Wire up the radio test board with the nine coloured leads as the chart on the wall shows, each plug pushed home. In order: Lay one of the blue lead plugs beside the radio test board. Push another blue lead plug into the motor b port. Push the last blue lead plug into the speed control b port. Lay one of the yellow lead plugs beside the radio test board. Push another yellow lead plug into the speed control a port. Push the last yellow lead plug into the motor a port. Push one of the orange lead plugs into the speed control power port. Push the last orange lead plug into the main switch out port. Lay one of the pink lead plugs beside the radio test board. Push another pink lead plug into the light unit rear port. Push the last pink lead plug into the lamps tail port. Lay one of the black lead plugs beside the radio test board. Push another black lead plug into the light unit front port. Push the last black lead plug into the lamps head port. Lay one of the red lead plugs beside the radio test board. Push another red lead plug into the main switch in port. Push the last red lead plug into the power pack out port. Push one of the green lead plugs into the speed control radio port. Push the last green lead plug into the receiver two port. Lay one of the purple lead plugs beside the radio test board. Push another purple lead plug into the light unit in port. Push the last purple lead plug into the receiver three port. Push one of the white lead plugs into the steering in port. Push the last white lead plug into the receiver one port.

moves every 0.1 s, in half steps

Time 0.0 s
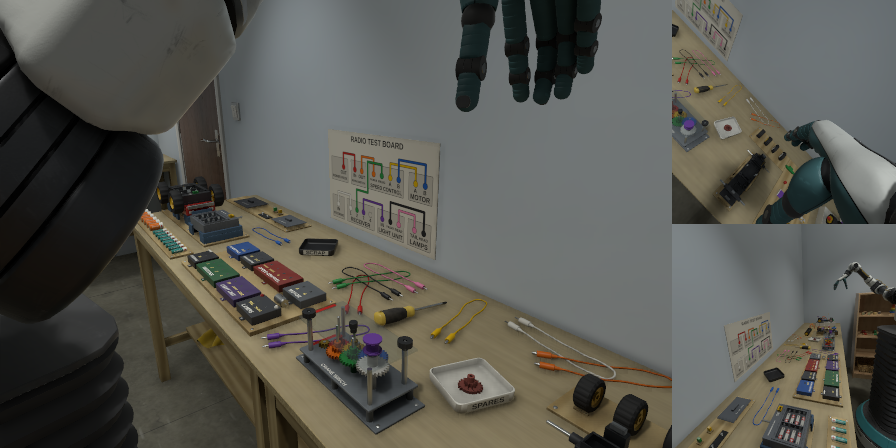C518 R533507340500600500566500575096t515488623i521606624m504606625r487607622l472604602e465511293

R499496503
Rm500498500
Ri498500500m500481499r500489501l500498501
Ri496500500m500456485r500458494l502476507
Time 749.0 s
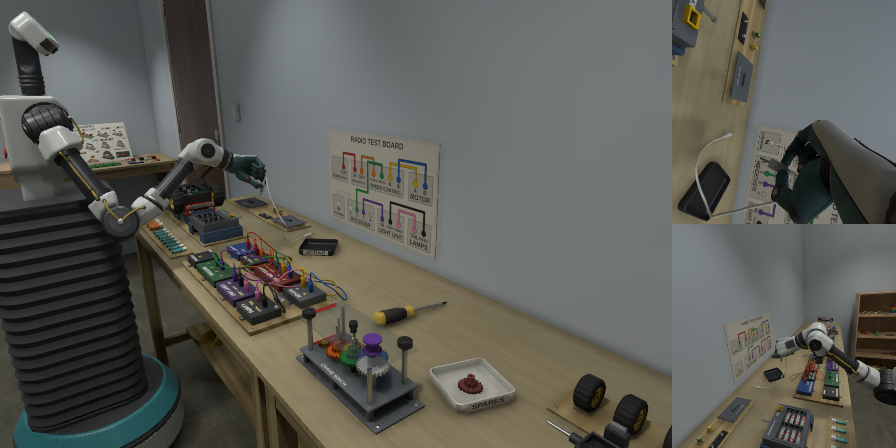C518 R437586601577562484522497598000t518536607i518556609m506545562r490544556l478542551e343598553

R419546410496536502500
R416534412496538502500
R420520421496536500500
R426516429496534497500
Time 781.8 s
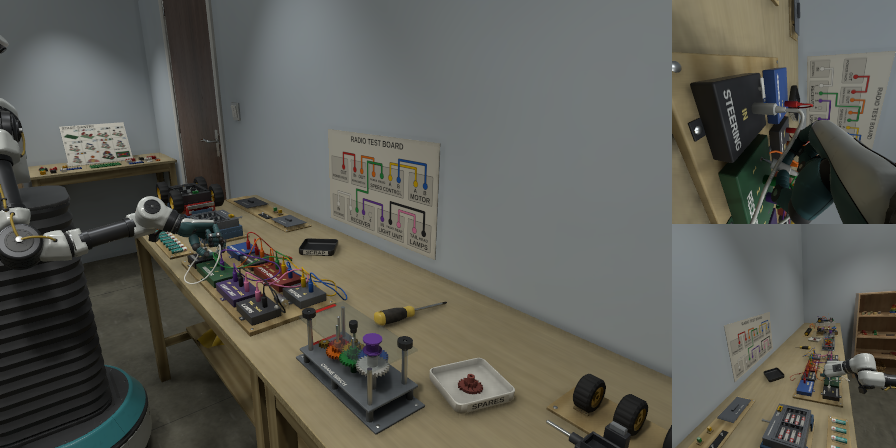C518 R412622547560569458562494578001t518535606i519556607m507546562r490544556l477542551e301597507

R500500500
R498500501
R494500501
R490500503t501511494i502489493l501500500
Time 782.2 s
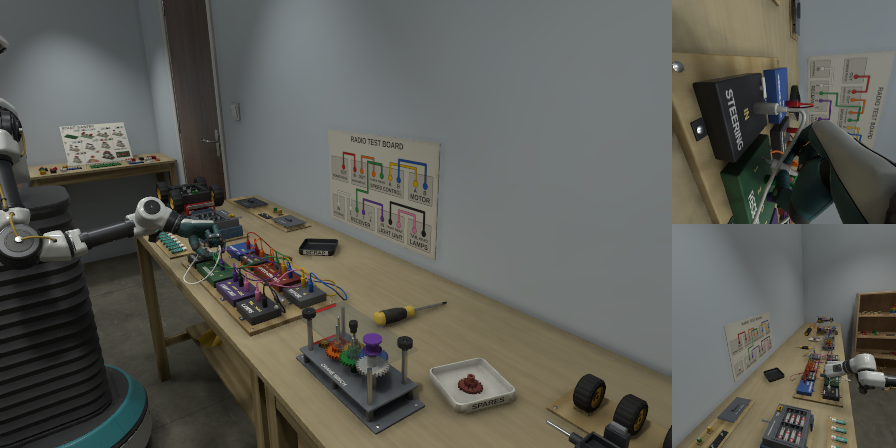C518 R411623546560569458562494578001t518536605i519556607m507546562r490544556l477542551e301597507

R490498503t501511495i502489494
R488498503t501511494i502489493
R489498505498500496500t501514493i501486491
R490498507494500492500t502516491i504484490
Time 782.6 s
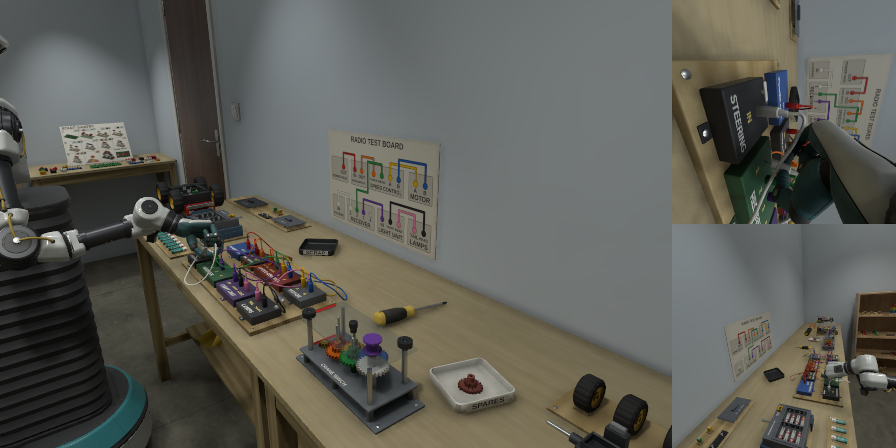C518 R410622547561567458562493578000t518536606i519557608m507546562r490544556l478542551e300597506

R491498509493500490500t502518489i504482487
R491500509491500491500t503520487i504480484
R491498509493500490500t503522485i505478483
R493498508493500490500
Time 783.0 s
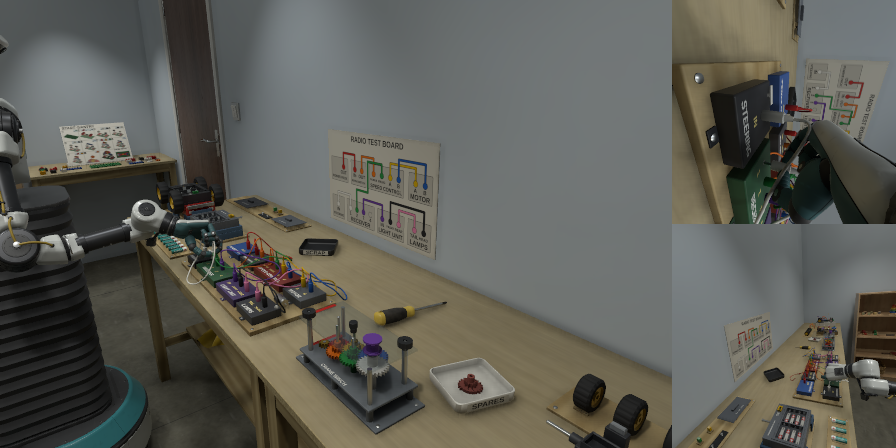C518 R409622548565561454561493579000t517536606i518557608m507546562r490544556l478542551e297600510

R495498507
R495498504t504522485
hold
hold
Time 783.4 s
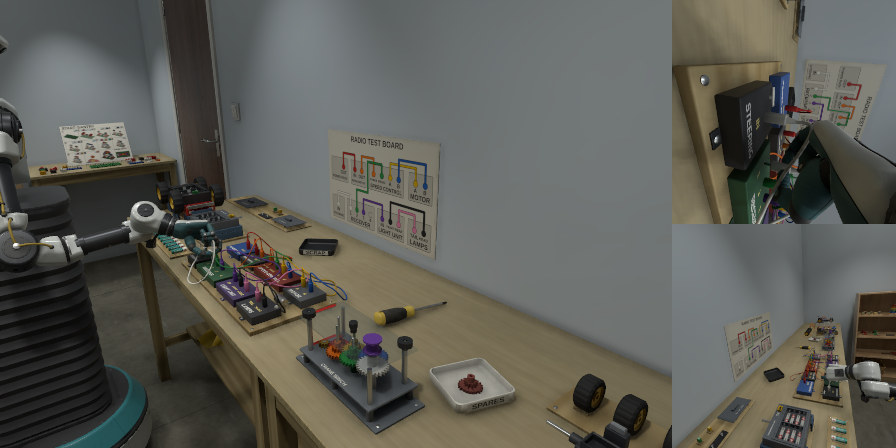C518 R409622549566559454561493579000t517536606i519557608m507546562r490544556l478542551e295601511

hold
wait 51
Rt505522485i505478482
hold
hold
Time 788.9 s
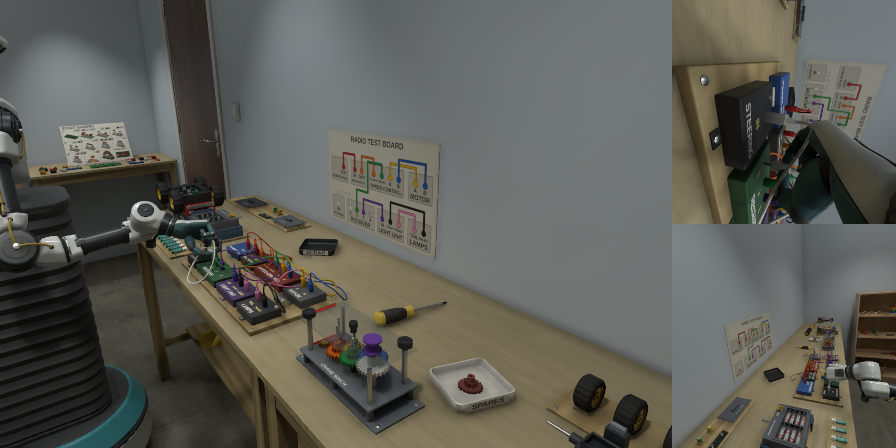C518 R409622549566559454561493579000t518536606i519557608m507546562r490544556l478542551e295601511

hold
hold
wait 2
R497500504499500498500
R495502504
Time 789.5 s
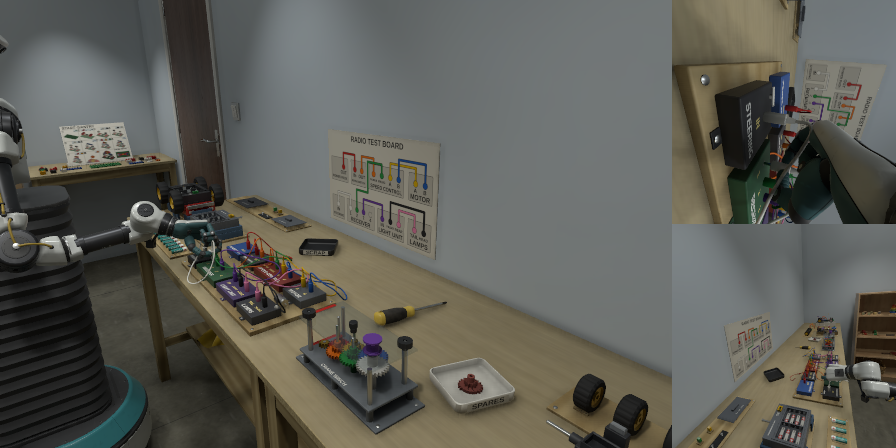C518 R409622549567558453561493579000t518536606i519557608m507546562r490544556l478542551e295601511

R495504504499500498500
R497506504499500498500
hold
hold
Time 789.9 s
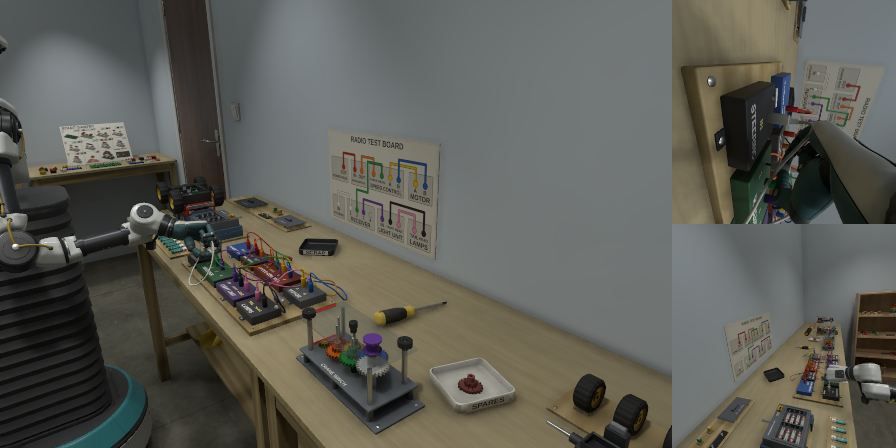C518 R408623549568557453561493579000t518536606i519557608m507546562r490544556l478542551e295602511

R499502503
hold
hold
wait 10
R499502503
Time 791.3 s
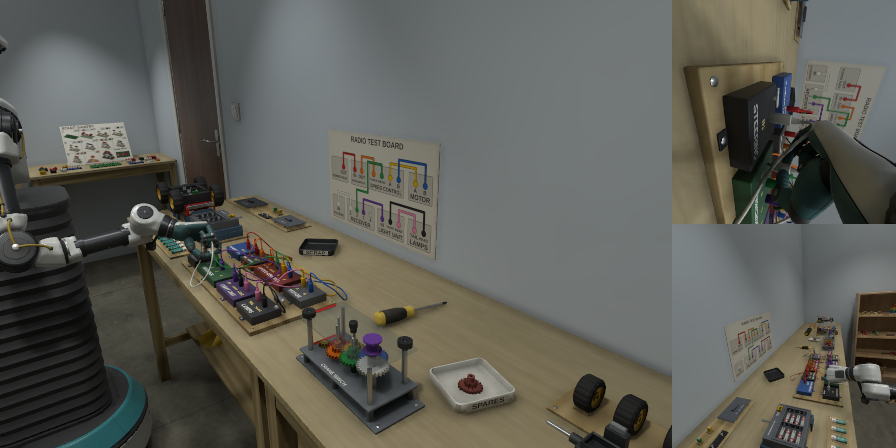C518 R409623549567557453561493579000t518536606i519557608m507546562r490544556l478542551e295601511

R499506503
R500512500
R499518498
R499518498
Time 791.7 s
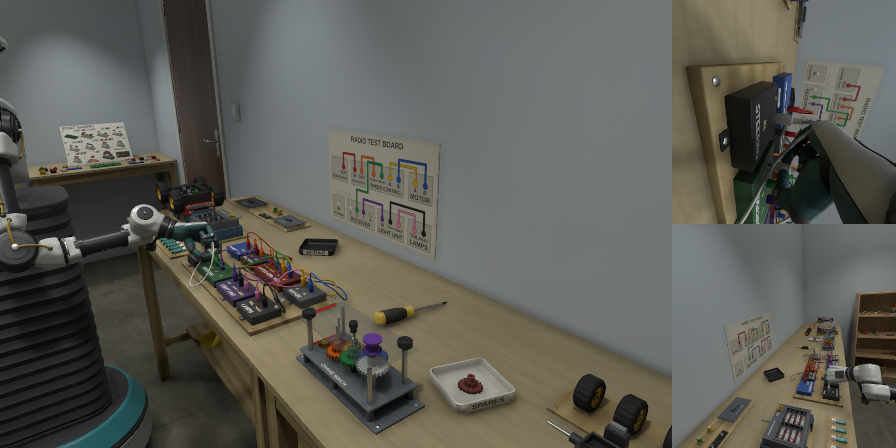C518 R409624549568557454561492579000t517536606i519557608m507546562r490544556l478542551e294601511

hold
hold
hold
hold
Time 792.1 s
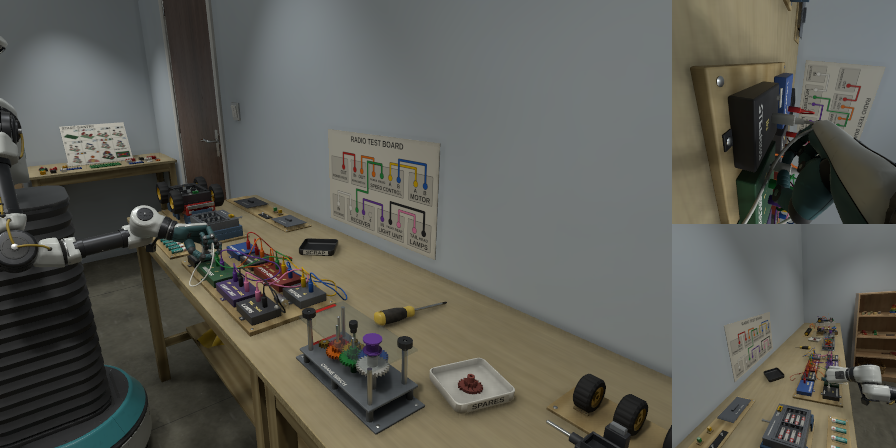C518 R409625549568557454560492579000t517536606i518557608m507546562r490544556l478542551e294601511

Rt504524483i506476482
hold
hold
R500512500
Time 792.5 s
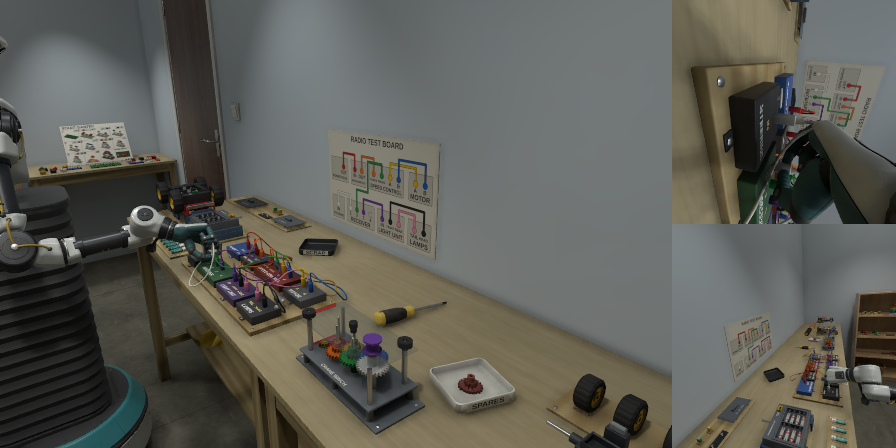C518 R409625549568558454560492579000t517536606i518557608m507546562r490544556l478542551e294601511

R500514500
hold
hold
R499518498496502500500
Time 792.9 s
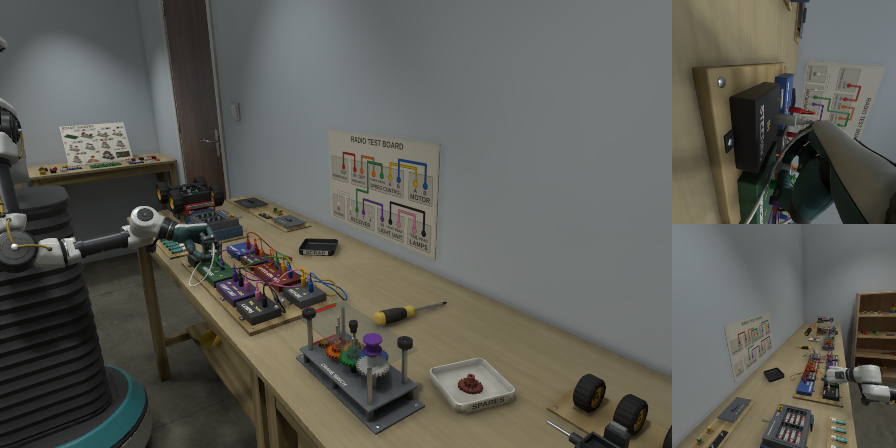C518 R409625549568558454560491579000t517536606i518557608m507546562r490544556l478542551e294602511

R498520496
hold
R498518496
hold
hold
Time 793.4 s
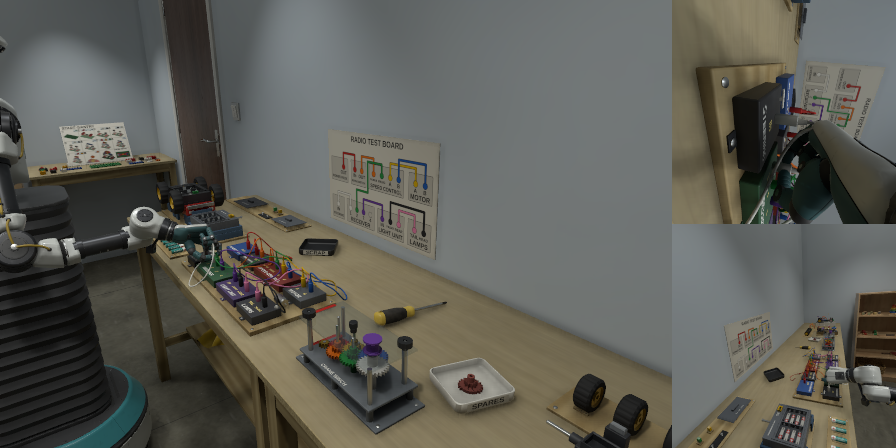C518 R409625549568557455560491579000t516536606i518557608m507546562r490544556l478542551e294602511

R498510501
R499502503
R499496503
R498490505
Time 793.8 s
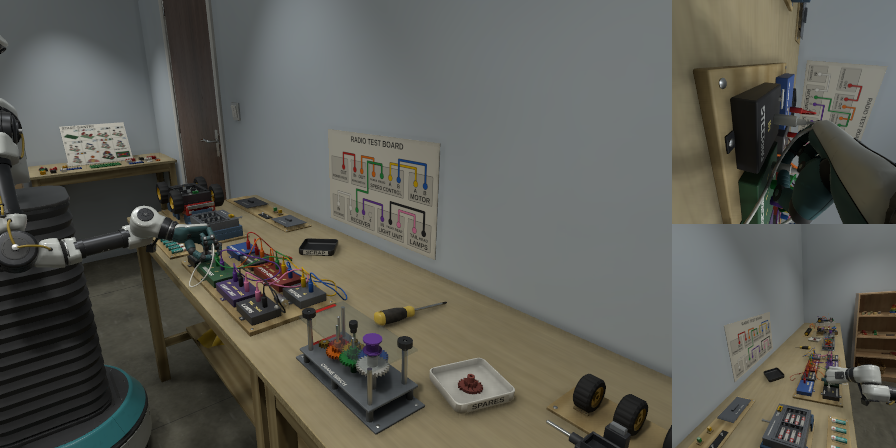C518 R408625549567558454561492579000t517536606i518557609m507546562r490544556l478542551e294602512

Rt504525482i506475481
hold
R497498504
R499502503
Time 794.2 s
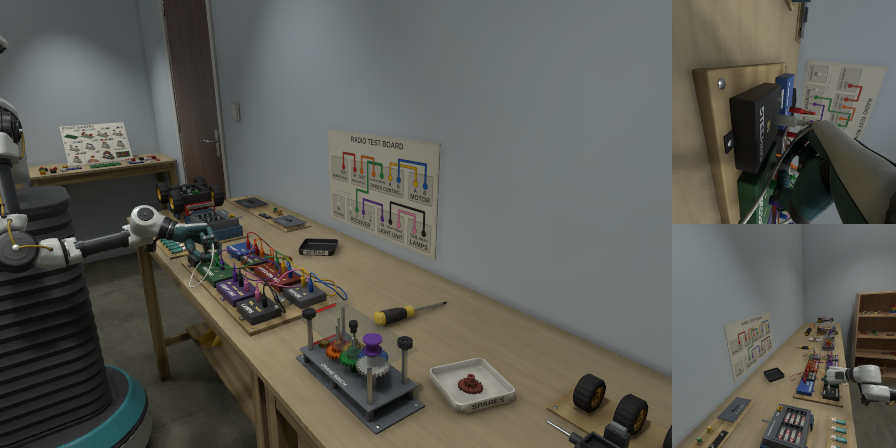C518 R408625549568557454561492579000t517536607i518557609m507546562r490544556l478542551e294602512

hold
R499502503
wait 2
R499500503t504524484i506477482m500499502r500499501l500500501
Rt503513492i503488491m500499505r500498504l500500503
R499498503t501500499i500501497m500497508r500498507l500499505
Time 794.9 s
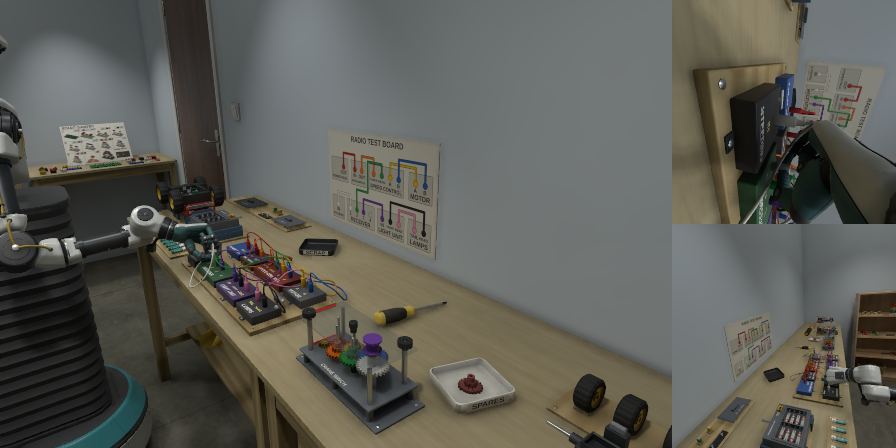C518 R408625549568557454561492579000t517536607i518557609m507545564r490542557l478542552e294602512

Rt501494500i500507499m500499506r500498508l501498504
Rt500494500i499507499l501499503
Rt500494500i499506500m500500502
Rt500498500i500502500m500500504r500500502l500500502
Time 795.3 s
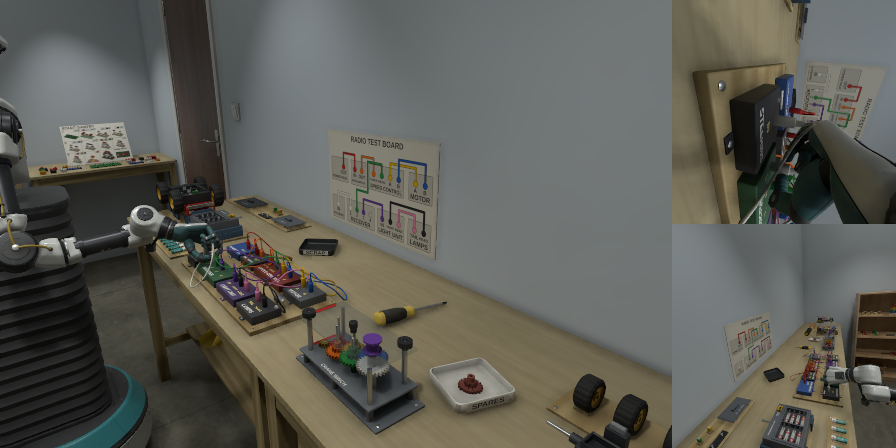C518 R408625549568557454561492579009t517530606i518564608m507543570r490540565l478540557e294602512

R493490508t500501500r500500501
R477474517t500501500i500499500
R468452526l501500501
R469434524
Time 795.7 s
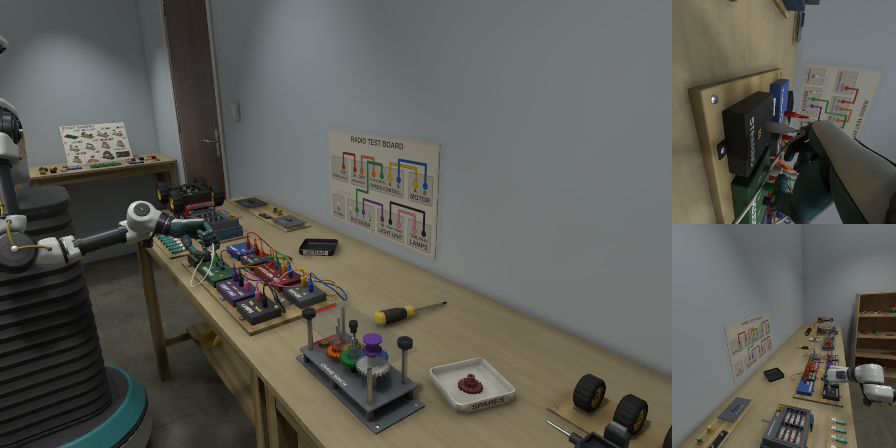C518 R405621552567557453561493579009t518530606i518564608m507543574r490540566l478540558e292603513

R481420516
R490416507l500499501
R497430504
R499462503
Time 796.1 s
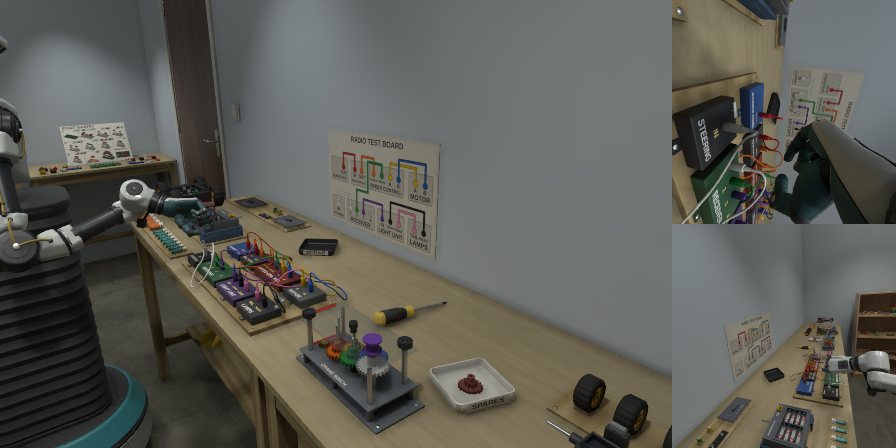C518 R402606554568557453561493579008t517530606i518564608m507543574r490540566l479539559e296601511

hold
hold
hold
R496482500499506498500t499489501i499512500
